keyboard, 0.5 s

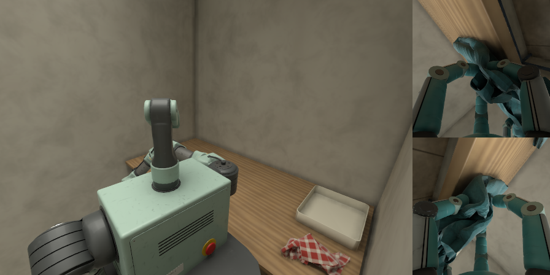R -227 683 985, 62 48 62, 34 -88 35, 40, tips 0 -29 146, 24 14 146, -24 14 146. L -82 684 833, 62 48 62, -34 88 -34, 11, tips 0 18 143, 10 -5 140, -10 -5 141. Base. Camera 1531, 1 36 93, 100 -2 0

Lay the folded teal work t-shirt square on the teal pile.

R> a2 f5 s2 k1 j1 x40 thumb 0 27 -12 index -30 -18 -19 middle 30 -18 -19 L> a3 f5 s2 k1 j1 z17 thumb 0 10 0 index -30 17 -20 middle 31 18 -19
